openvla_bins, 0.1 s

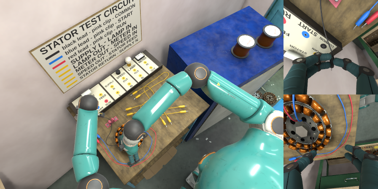R -69 261 862, -17 58 79, 56 72 -41, 72, tips 0 -46 146, 12 44 146, -12 44 146. L -283 103 940, -35 29 89, -22 90 -38, 4, tips 0 14 130, 12 -6 131, -12 -7 132. Base. Camera 942, -3 -46 -88

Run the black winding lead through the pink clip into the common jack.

128 128 128 128 128 128 146 128 128 128 128 128 128 128 128 128 128 126 126 140 141 115 0 128 128 128 128 128 128 128 128 128 128 128 128
